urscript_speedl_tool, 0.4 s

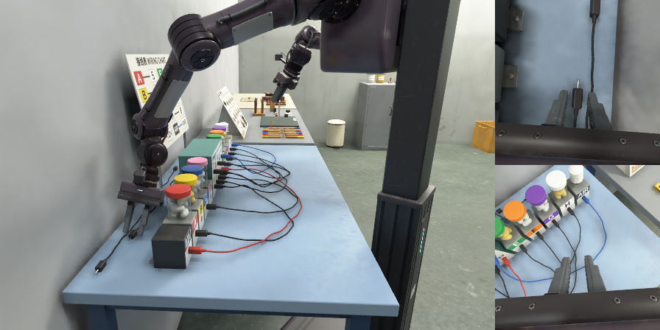R 119 177 1427, -41 85 34, 63 0 78, 20. L -305 442 794, -22 90 -38, -98 -21 7, 28. Base. Camera 462, 0 31 95, 100 0 0

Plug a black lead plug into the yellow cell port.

speedl(in_tool([0.000, 0.000, 0.000, 0.00, 0.00, 0.00]), a=5) # right
rq_move(209) # right
speedl(in_tool([0.000, 0.000, 0.001, 0.01, 0.00, 0.00]), a=5) # left
rq_move(255) # left
set_base([0.000, 0.000, 0.000])
